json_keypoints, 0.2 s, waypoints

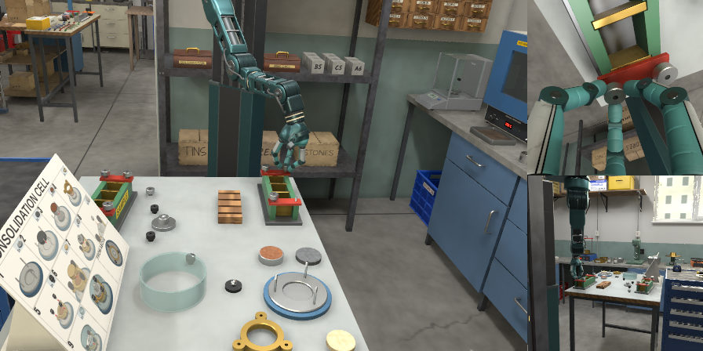R 267 472 936, -4 -20 -98, -16 -97 21, 23, tips 0 -20 152, 17 10 151, -17 10 152. Base. Camera 1507 1109 1538, -78 -46 -42, -53 85 7
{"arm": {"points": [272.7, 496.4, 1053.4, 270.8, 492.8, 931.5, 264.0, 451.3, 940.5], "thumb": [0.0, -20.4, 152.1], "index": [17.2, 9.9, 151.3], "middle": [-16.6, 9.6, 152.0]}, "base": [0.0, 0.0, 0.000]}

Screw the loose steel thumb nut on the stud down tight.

{"arm": {"points": [264.8, 495.3, 1053.7, 264.9, 493.2, 931.6, 271.2, 448.8, 940.9], "thumb": [0.0, -22.5, 152.1], "index": [18.0, 10.3, 151.2], "middle": [-17.1, 9.8, 151.7]}, "base": [0.4, 0.0, -0.001]}
